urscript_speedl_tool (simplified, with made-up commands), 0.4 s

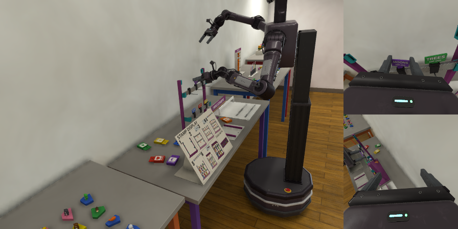R 249 219 2012, -69 66 -29, -42 -4 91, 110. L 128 436 1621, -86 27 43, 51 38 77, 48. Base. Camera 800, -4 39 92, 99 11 0

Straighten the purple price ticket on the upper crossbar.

right: speedl(in_tool([0.000, -0.001, 0.000, 0.00, 0.00, 0.00]), a=5)
right: rq_move(0)
left: speedl(in_tool([-0.005, -0.016, 0.001, -0.20, 0.00, -0.61]), a=5)
left: rq_move(146)
set_base([0.000, 0.000, 0.000])
